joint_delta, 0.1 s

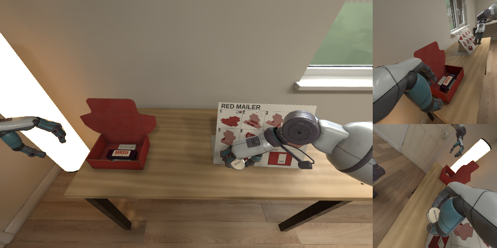R joints 72 71 -58 128 89 -55 -40, 526 -202 907, 15 0 -99, 7 100 1, 50, tips 21 19 153, 30 89 155, 5 90 155. L joints 57 99 -49 104 150 -46 -61, 552 507 985, -1 -35 -94, -75 62 -22, 54, tips 22 -21 153, 30 -95 155, 6 -95 155. Torso joints 450. Base. Head 0 43. Camera 214 0 1411, 73 0 -68, 0 -100 0

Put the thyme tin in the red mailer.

R534440495515438471618485t501516498i500490498m500494499 L500500500500501500499500t500500500i500499500m500500500 B500500500 E500500
